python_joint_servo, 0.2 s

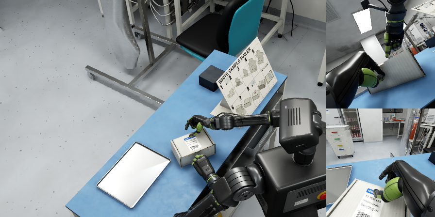R joints 67 -6 -89 61 27 -32 97, 557 255 106, 3 66 -75, 97 15 17, 18, tips 15 24 125, 15 70 125, 7 43 75, -10 41 66, -21 39 59. L joints 1 48 -56 114 -74 -73 115, 429 253 49, 83 14 -54, -51 -20 -84, 0, tips 11 -44 123, 17 -50 125, 7 -45 63, -10 -43 56, -22 -41 51. Torso joints 455. Base. Camera -613 558 1593, 67 -11 -73, -27 -96 -11
right.servo_j([1.176, -0.109, -1.553, 1.071, 0.465, -0.551, 1.693])
right.gripper.move(0.018)
right.move_thumb(0.015, 0.024, 0.125)
right.move_index(0.015, 0.070, 0.125)
right.move_middle(0.007, 0.043, 0.075)
right.move_ring(-0.010, 0.041, 0.066)
right.move_little(-0.021, 0.039, 0.059)
left.servo_j([0.011, 0.843, -0.980, 1.983, -1.289, -1.274, 2.006])
left.gripper.move(0.000)
left.move_thumb(0.011, -0.044, 0.123)
left.move_index(0.017, -0.050, 0.125)
left.move_middle(0.007, -0.045, 0.063)
left.move_ring(-0.010, -0.043, 0.056)
left.move_little(-0.022, -0.041, 0.051)
torso.move(0.455)
base.move(0.000, 0.000, 0.000)

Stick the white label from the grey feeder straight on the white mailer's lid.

right.servo_j([1.176, -0.109, -1.553, 1.072, 0.464, -0.552, 1.693])
right.move_index(0.015, 0.069, 0.125)
left.servo_j([0.007, 0.847, -0.979, 1.988, -1.290, -1.276, 2.006])
left.move_thumb(0.020, -0.074, 0.106)
left.move_index(0.024, -0.019, 0.106)
left.move_ring(-0.011, -0.043, 0.056)
left.move_little(-0.021, -0.041, 0.051)
